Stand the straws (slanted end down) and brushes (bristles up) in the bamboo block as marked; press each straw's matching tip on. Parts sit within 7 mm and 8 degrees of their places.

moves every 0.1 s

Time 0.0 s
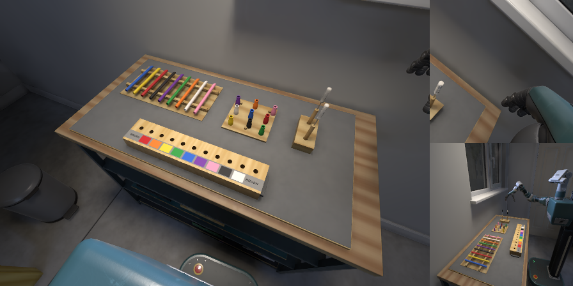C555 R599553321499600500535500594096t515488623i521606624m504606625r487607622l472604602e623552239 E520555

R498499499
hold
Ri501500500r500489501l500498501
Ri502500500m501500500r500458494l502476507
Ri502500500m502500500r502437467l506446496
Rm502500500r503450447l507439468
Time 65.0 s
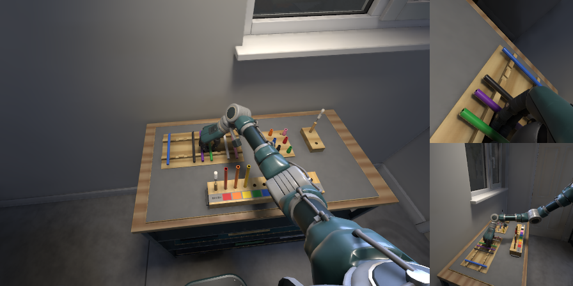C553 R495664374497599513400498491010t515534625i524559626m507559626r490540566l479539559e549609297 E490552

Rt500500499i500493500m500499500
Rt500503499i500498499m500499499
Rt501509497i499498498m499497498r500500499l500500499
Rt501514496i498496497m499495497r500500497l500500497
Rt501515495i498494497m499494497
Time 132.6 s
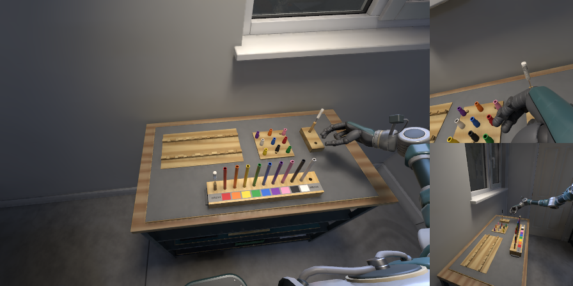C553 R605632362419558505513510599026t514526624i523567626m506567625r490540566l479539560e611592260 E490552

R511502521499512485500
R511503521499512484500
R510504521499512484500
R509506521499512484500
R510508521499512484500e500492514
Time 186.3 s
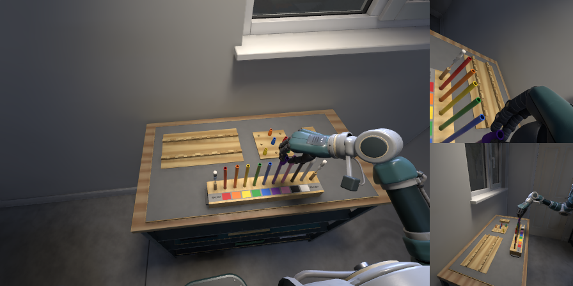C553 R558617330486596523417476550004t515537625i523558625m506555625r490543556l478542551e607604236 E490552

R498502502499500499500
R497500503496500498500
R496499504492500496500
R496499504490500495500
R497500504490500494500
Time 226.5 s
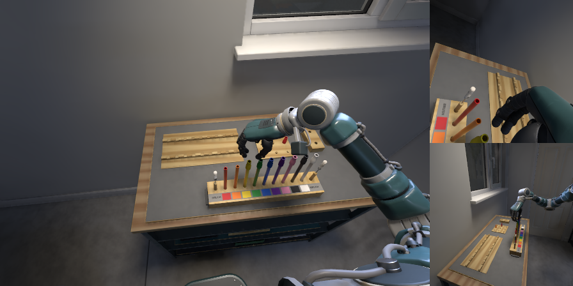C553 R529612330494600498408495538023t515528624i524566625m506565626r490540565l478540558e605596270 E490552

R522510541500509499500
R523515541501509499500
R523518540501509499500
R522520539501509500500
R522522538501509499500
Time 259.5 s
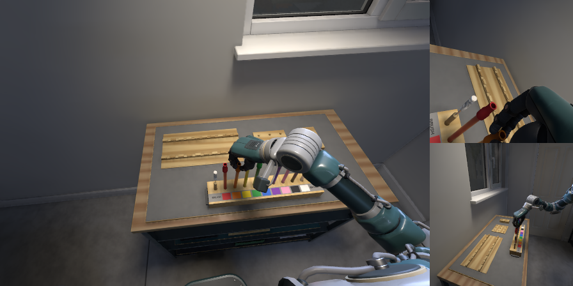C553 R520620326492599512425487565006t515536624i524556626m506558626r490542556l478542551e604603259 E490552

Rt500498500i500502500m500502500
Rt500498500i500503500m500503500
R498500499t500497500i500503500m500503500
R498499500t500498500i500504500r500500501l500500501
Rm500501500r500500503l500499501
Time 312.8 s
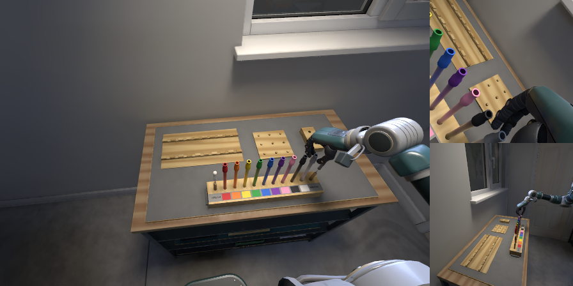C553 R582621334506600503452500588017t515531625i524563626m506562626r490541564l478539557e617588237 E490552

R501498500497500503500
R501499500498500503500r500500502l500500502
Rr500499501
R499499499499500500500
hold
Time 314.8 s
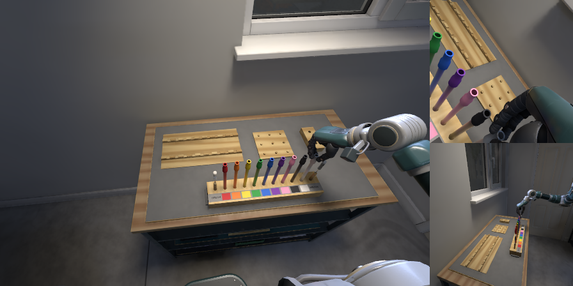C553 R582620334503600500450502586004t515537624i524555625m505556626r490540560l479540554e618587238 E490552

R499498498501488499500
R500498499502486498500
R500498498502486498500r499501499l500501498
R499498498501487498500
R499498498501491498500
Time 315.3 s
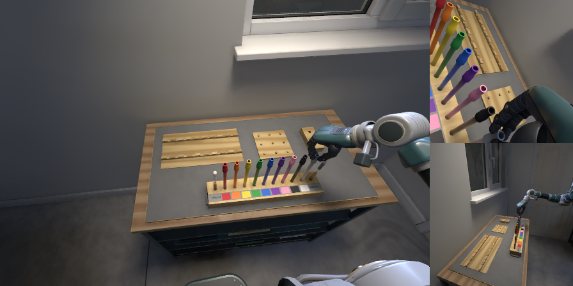C553 R582620334506600503431502572003t515537624i524555625m505556625r490541557l478542551e619585239 E490552

R500499498501494499500r500501499
R499501498
R499503499
hold
hold
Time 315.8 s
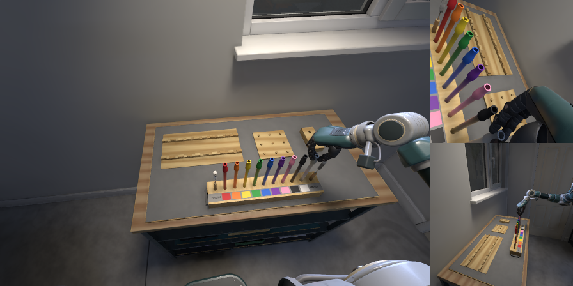C553 R583621334506600505427502569003t515537624i524555625m505555625r490542556l478542551e619585239 E490552

hold
R498500499t501506498i499497499m500497499
R498501499t501500500i500499500m500499500
Rt500499500i500501500m500501500
Rt500499500i500502500m500502500
R499501500t500498500i500503500m500503500
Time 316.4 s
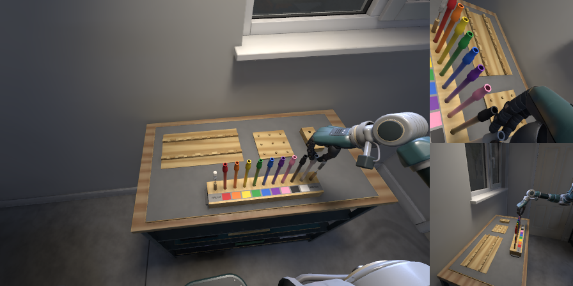C553 R582621334507600505427502569006t515535625i524557625m505557626r490542556l478542551e619585240 E490552

Rt500497500i500503500m500503500
R498499500t500496500i500505500m500505500r500500503l500499503
Rr500499504
Ri499502500m501503500r500497505l501498506
Rm501501500r500499505
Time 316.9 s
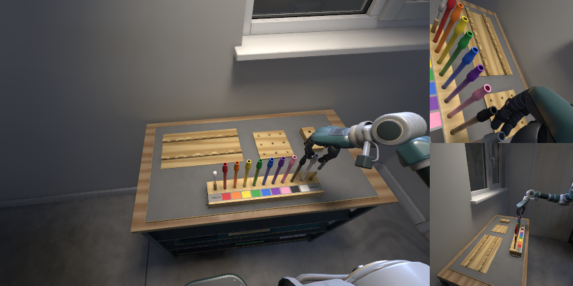C553 R582621334507600504427502569016t515531625i524562626m506563626r490541560l478540555e619585240 E490552

Rt500498500i499502500m501502500r500500504l500500503
Rr500501503l500500502
R499497499t500498500i500502500r500500502l500500502
R500489499499500503500r500500502
R499481499499501505500
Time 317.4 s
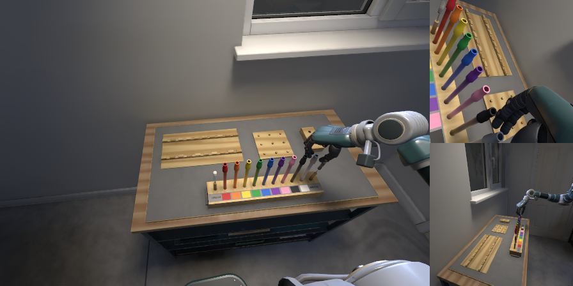C553 R582619334505600504427501569020t515529624i523564625m507564626r490540565l478540559e619584240 E490552

R496481499499506505500
R492485499499511504500
R489492498499515502500
R488497498499517499500
R488499497499517498500e501498497
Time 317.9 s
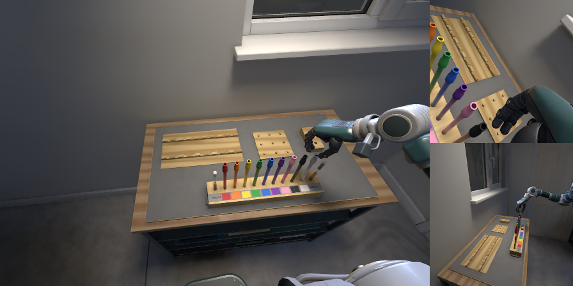C553 R578613334500600501443499582020t515529624i523564625m507564626r490541566l478540559e619585240 E490552

R488499498500517499500e501498498
R489500498500516499500
R491503498499514499500
R494509499499509499500
R496514499500505499500
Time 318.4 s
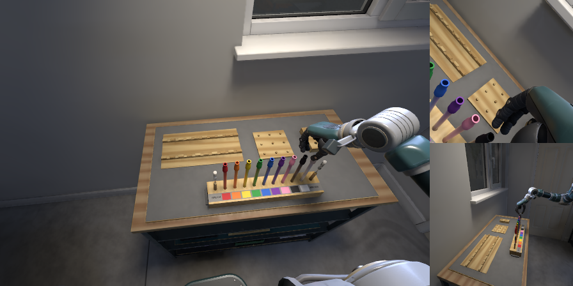C553 R574615333501600500466501594020t515529624i523564625m507564626r490541566l478540559e619584240 E490552

R498515499
R498513498
R499508499
hold
hold
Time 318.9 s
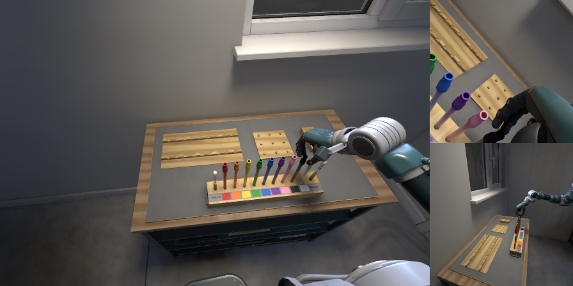C553 R573620333502600500468501595020t515529624i523564625m507564626r490541566l478540559e618586239 E490552

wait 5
R499499499t500506500i500495500m500494500
hold
Ri500494500m500494500
Rt500505500i500494500m500494500
Rt500505500i500494500m500494500
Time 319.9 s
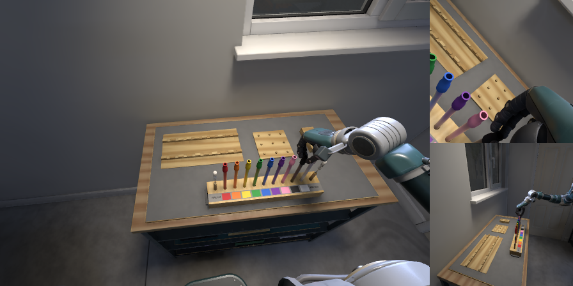C553 R573620333501600500467501595008t515535625i524558626m507557626r490541566l478540559e618586239 E490552

Rt501500500m500494500
Rt501505498i500497498m500498498
Rt501510496i499496498m499497497r500500498l501500498
Rt501516495i499495498m499496497r500500497
Rt501514496i498494498l501500497
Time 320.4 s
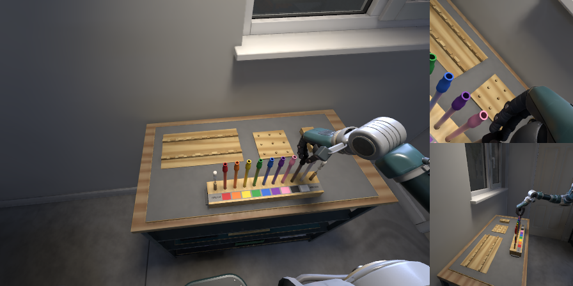C553 R573620333501600500467501595004t515537624i524557626m506555625r490541564l479540558e618586239 E490552

Rt501512496i498493497r500500497
R499498498501497499500i498492497r500500497l500500498
R499498498502494498500l500500498
R498498499502493497500r500500497l500500498
R498498499502493497500
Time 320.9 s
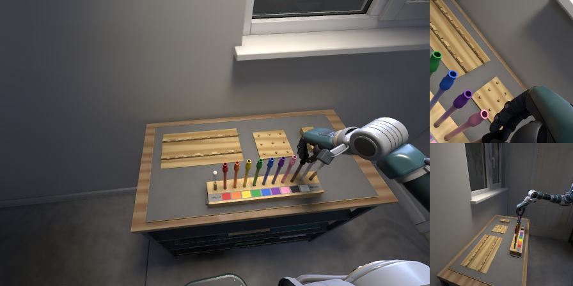C553 R573620333504600502461500592004t515537624i524557626m506554625r490540560l479540555e619585238 E490552

R499498499502495497500r500501497l500501498
R500500498501497498500
R499501498
R499503499r500501498l500501498
hold
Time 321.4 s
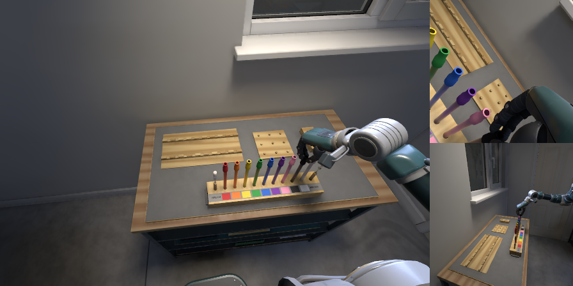C553 R574620333507600504456499590004t515537624i524557626m506555625r490541557l478541552e619585238 E490552

hold
Rr499501499
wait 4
R499501499
hold
hold
R499501500t501508497i499494498m500497498
R498502500t500503499i499498499m500499499
Rt500499500i500501500m500501500
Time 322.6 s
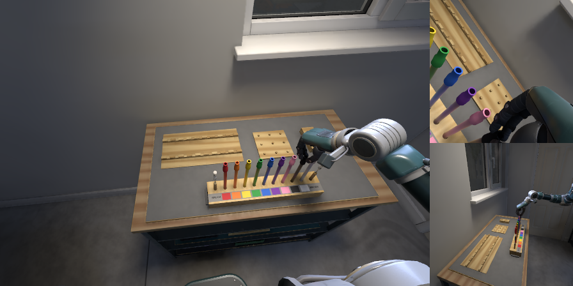C553 R573620333507600504457499590004t514537624i524557625m506555625r490542556l478542551e619585238 E490552

Rt500499500i500502500m500502500
R499501500t500498500i500502500m500502500
Rt500498500i500502500m500503500
Rt500496500i500505500m500506500r500499501l500499501
Rt501497500i500503500r501497503
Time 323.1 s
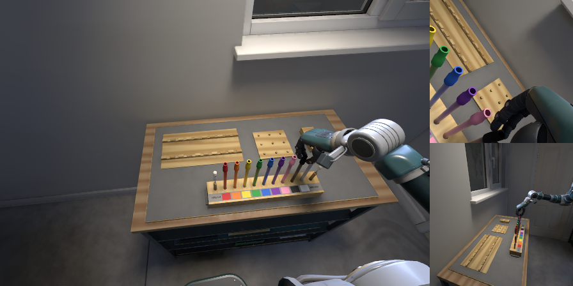C553 R573621333507600504457500590011t514533624i524561625m506559625r490542556l478541551e619585238 E490552

Rr500499506l501498505
Rr500499504l501499504
Rr500500503l501498504
R498499500500502501500r500501504l500500504
R498498500499504502500r500501504l500500504
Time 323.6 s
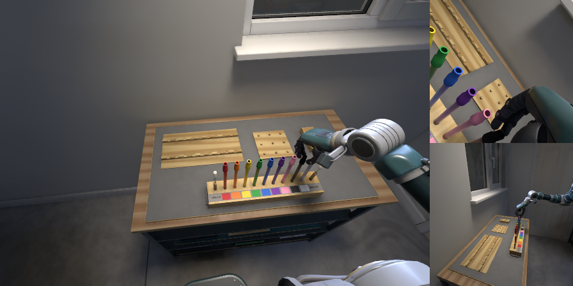C553 R573621333506600504457499590016t515532624i524562625m506562625r490540562l479539557e619585239 E490552

R499498499498506502500
R499498499498507502500r500500502
R498499499498506502500r500499501
R498499499498504502500
R499499499499502501500
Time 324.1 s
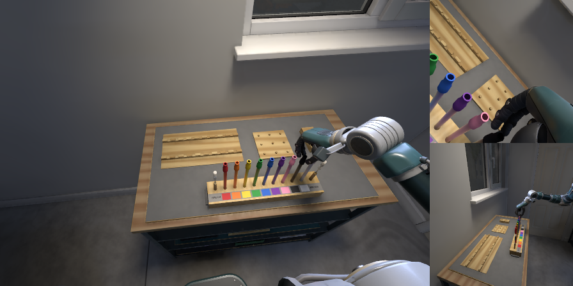C553 R573620333502600500467501594016t515532624i524562625m506562625r490540566l478539560e618585240 E490552

hold
hold
R499500498t500502500i500497500m500498500
R500500498t500504500i500495500m500496500
Ri500494500
Rt500504500i499494500m500496500
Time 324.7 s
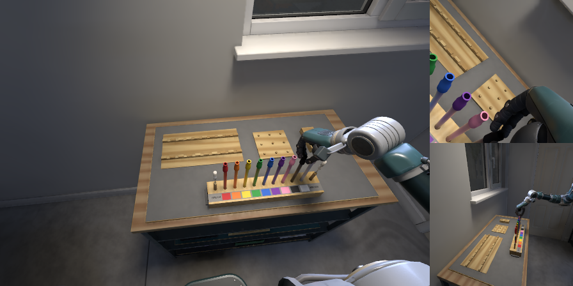C553 R573620333502600499467501594009t515535624i524558626m506559625r490540566l478539560e618586239 E490552

Rt500503500i499494499m500496500
Rt500499500i500498499m500496500
Rt500503499i500498499m500500499
Rt501508498i499497499m500499499r500500498l501500499
Rt501512496i499495498m500498498r500500497l501500497
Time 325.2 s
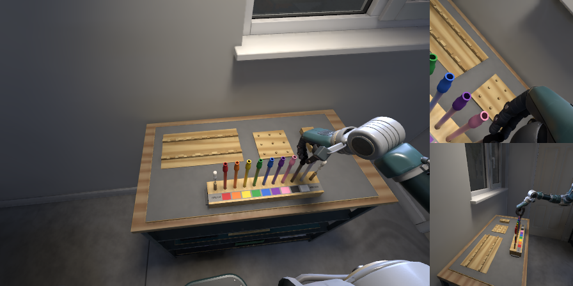C553 R573620333502600499467501594006t515535624i524555625m506557625r490540566l479539559e618586239 E490552

Rt501509498i499496499r500500497
Rt501508498i499495499m500496499r500500497l501500497
R498499499501497500500r500500497
R498498499501494499500m500495498r500500497l500500498
R499498498501490498500t502509497r500500497l500500498
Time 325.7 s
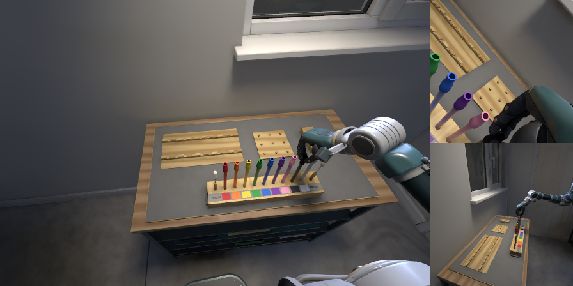C553 R573620333502600500463501593005t515536624i524554626m506557625r490540561l479539555e619585239 E490552

R499498498502486497500l500500498
R499498498502486497500r500501497l500501498
R499498498501487498500i499495498l500501498
R499498498501491499500t501510497
R499499498501494499500r499501499l500501499
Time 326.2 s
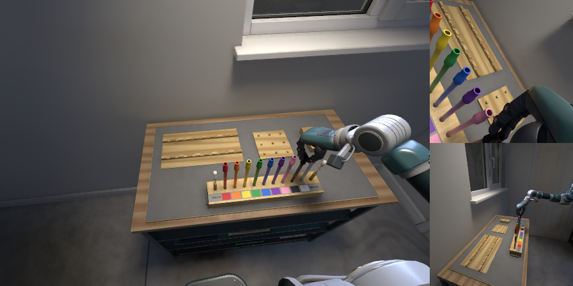C553 R573619333506600504444500583004t515536624i524554626m506557625r490541557l479540552e620583239 E490552

R499501499l500501499
R498503500500499499500t502511496i498495498r500501499
Rr500502499l500501499
Rm499495497
hold
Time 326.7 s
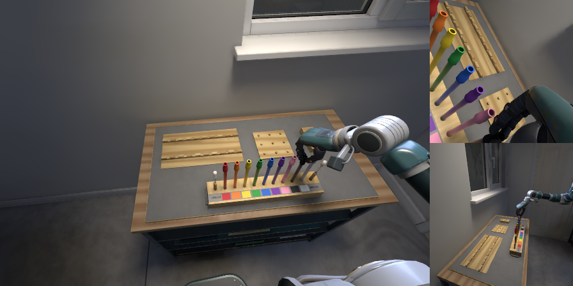C553 R573620333507600504441501581004t515537624i524554625m506557625r490543556l478542551e620583239 E490552

hold
R499500499t502508497i499496498m500496498
R499501499t501503499i500499499m500499499
Rt500499500i500501500m500501500
Rt500499500i500501500m500502500
Rt500498500i500502500m500502500
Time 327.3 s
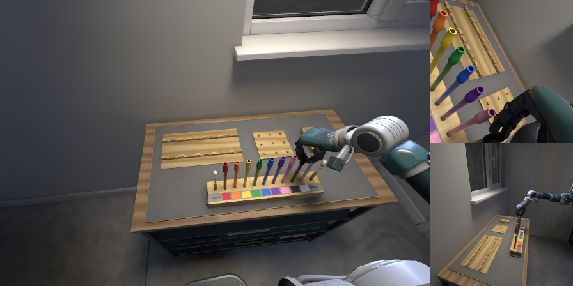C553 R573620333507600505441501581007t515535624i524556625m506558625r490543556l478542551e620583239 E490552

R498500500t500498500i500503500m500503500
Rt500497500i500504500m500504500
Ri500505500m500502500r500499502l500499501
Ri500504500r500497504l501497503
Rr500499505l500499504
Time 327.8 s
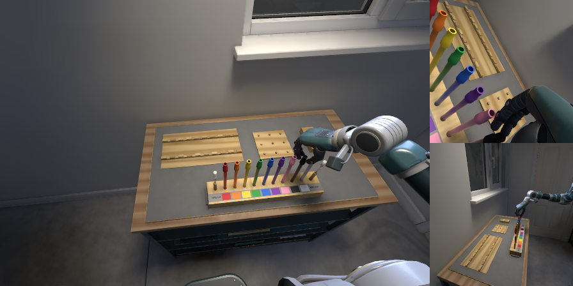C553 R573621333507600504441501581015t515532624i524561625m506562625r490542558l478541552e620583240 E490552

Rt500497500i500504500m501503500r500499503l500499503
Ri500503500m501503501r500501504l501499506
R499497499
R499489499500500503500r500501503
R499482499499501506500r500500502
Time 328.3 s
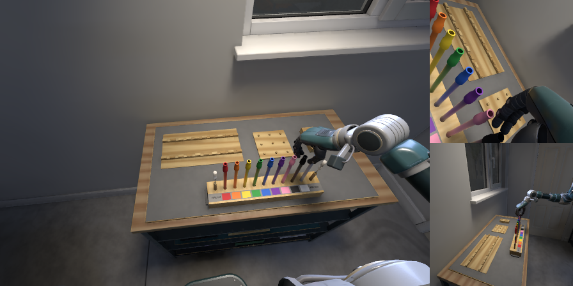C553 R573619333506600504441500581021t514529624i524565625m507565625r490542564l479539559e620583240 E490552

R493482499498505506500
R486486499497510504500r500499501
R482492499497513502500r500499501e504491509
R482499498498512500500
R487508498499508499500r500499501
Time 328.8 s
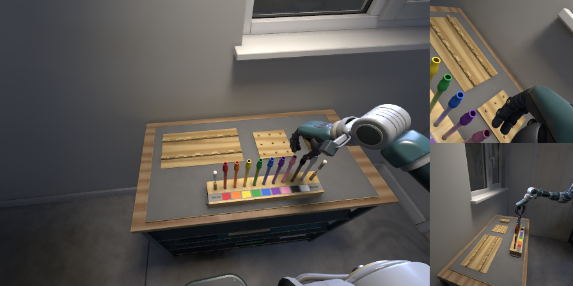C553 R566613332499600499455500589021t514529624i524565625m507565625r490541565l479539559e621579243 E490552

R492514499499505499500
R497516499
R499514499
hold
R499502499
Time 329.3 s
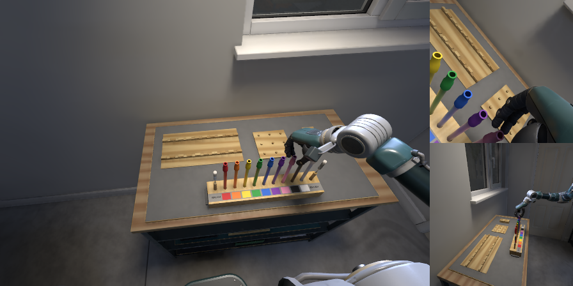C553 R564620332500600498459502591021t514529624i524565625m507565625r490540566l479539559e621580244 E490552

hold
hold
Rt501501501i500498500m500497500
R499499498t501503501i500495500m500495500
Rt500504500m500494500
Rt500505500i500495500m500494500
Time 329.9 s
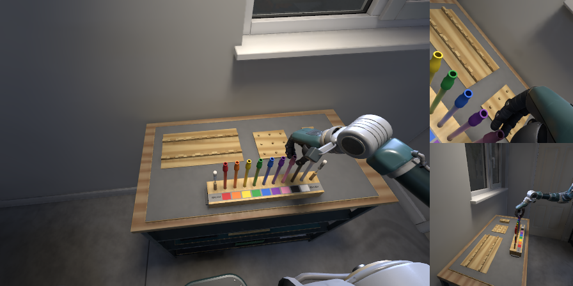C553 R564620332500600498459501591013t515532624i524560625m507559626r490540566l479539559e621580244 E490552

Rt500505500i500495500m500494500
Rt500504500i500495500m500494500
Ri500495500m500494500
Rt500504499i499498500m500498499
Rt501509497i499497499m499498498r500500498l500501499
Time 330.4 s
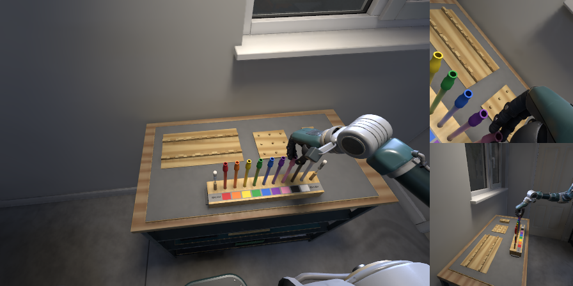C553 R564620332500600498459501591006t515534625i524556626m507554626r490540566l479539559e621580244 E490552

Rt501513496i498496498m499497497r500500497l500500497
Rt501511496r500500497l501500497
Rt501511497i498493497m500495498r500500497l501500497
R498500499501497500500i499492497r500500497
R498499499501494499500r500500497l500500498
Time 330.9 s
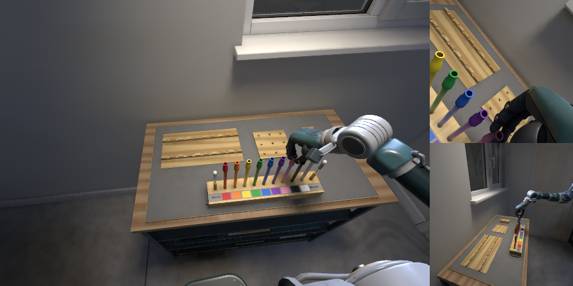C553 R564620332500600499457501590004t515536624i524557626m506553625r490540561l479539555e621580243 E490552

R499499499501490498500t502512496r500500497l500500498
R498499499501488498500l500500498
R498498499501487498500r500501497l500501498
R499498499501487498500l500501498
R499498499501489498500t502512496
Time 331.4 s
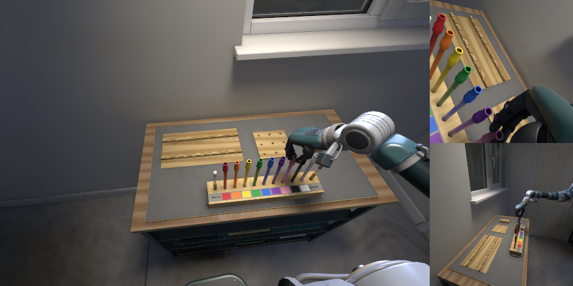C553 R564619332504600502438501579003t515537624i524557626m506553625r491541557l479540552e622577245 E490552

R499498499501491499500r499501499l500501499
R499499499500494499500
R499500498500497499500
R499501498i498492497r500502499l500501499
R498503499
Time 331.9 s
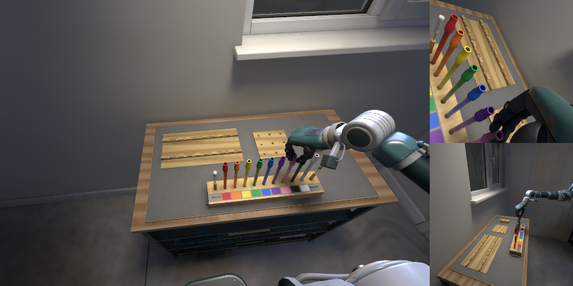C553 R564620332506600503432502574003t515537624i524557625m506553625r490542556l478542551e622576245 E490552

hold
hold
hold
R499501499t501507498i499496499m500497499
R499502499t500501500i500499500m500499500
Rt500499500i500501500m500501500
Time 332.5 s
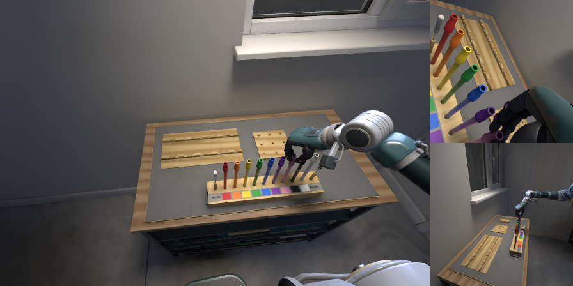C553 R564620333506600503432502574005t515536625i525557626m506554626r490543556l478542551e622576246 E490552

Rt500498500i500502500m500502500
R498501500t500498500i500502500m500503500
Rt500498500i500503500m500503500
Rt500496500i499504500m500507500r500499502l500499501
Rt501498500r500499504l501498505
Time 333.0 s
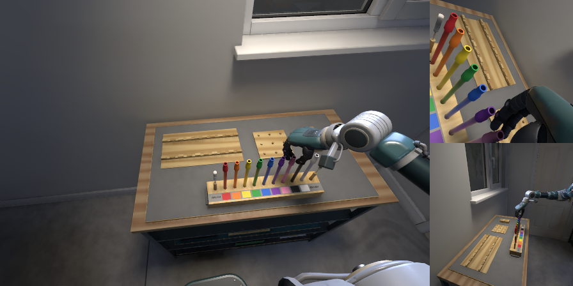C553 R564620333506600502432502574014t514532625i524562626m506560625r490542557l478541551e622575246 E490552

Rr500497505l500498504
Rr500498506l501499506
Rr500500504
Rr500500504l501499504e495513498
Rl500500502e489529496
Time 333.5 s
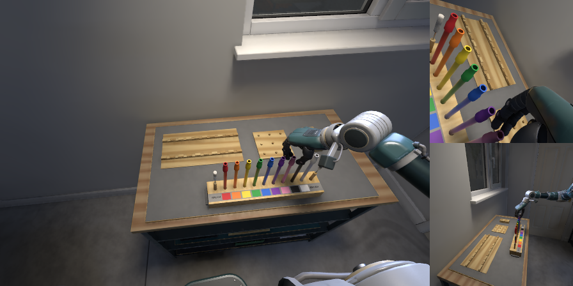C553 R564621333506600502432502574016t515532625i524563626m506562625r490540565l479539559e621577246 E490552

Rl500500501e484537497
R498499500500499500500r500500501e481539498
Re479538500
Re477537501
R499499499e477533501
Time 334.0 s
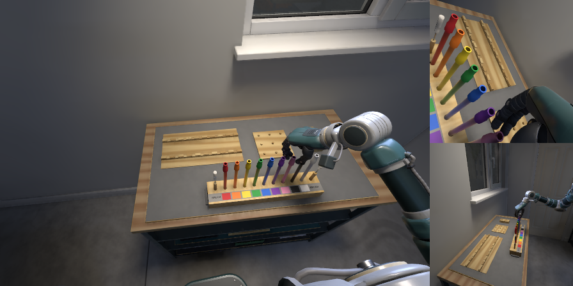C553 R564621333506600502432502573016t515532625i524563626m506562625r490540566l479539559e611597245 E490552

Re485520501
hold
hold
hold
R499499499500504500500
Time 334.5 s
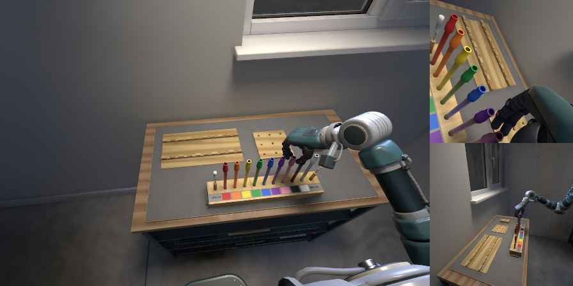C553 R564621333506600502432502574016t515532625i524563626m506562625r490540566l479539559e607602246 E490552

R499499498500508500500
R499499498500512501500
R499499498500515502500
R499499497500515502500
R499498497500514501500
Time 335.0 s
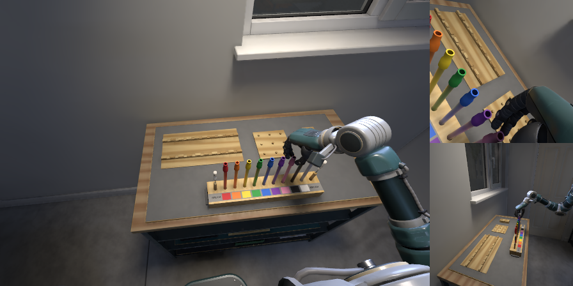C553 R564620332503600501452501588016t515532625i524563626m506562625r490540566l479539559e605605244 E490552

R500498498499511501500
R499499499499507501500
R499500499500503500500
hold
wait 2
Rt500506500i500494500m500495500
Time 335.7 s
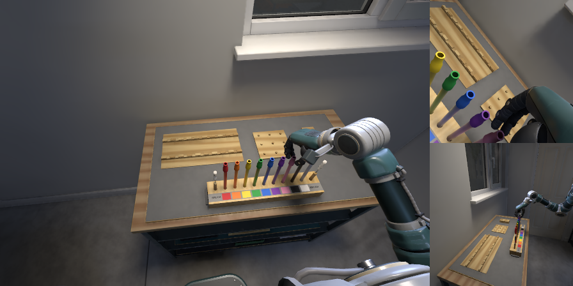C553 R564620332502600500460501591016t515532625i524563626m506562625r490540566l479539559e604606243 E490552

hold
Ri500493500m500495500
Rt500503500i500493500m500494500
Rt500504499i499497499m500498499
Rt501509497i499497498m500497498r500500498l500500499
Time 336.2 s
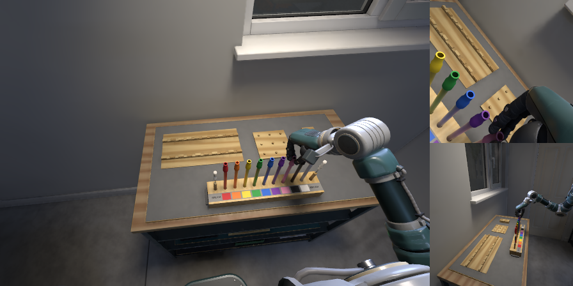C553 R564620332502600500460501591006t515535625i524555627m507556626r490540566l479539559e604606243 E490552

Rt501514495i499496497m499496497r500500497l501500497
Rt501514495i499494497m499495497
Ri498493498m499493497r500500497l501501497
Rm500493497r500500497
Rl500500498
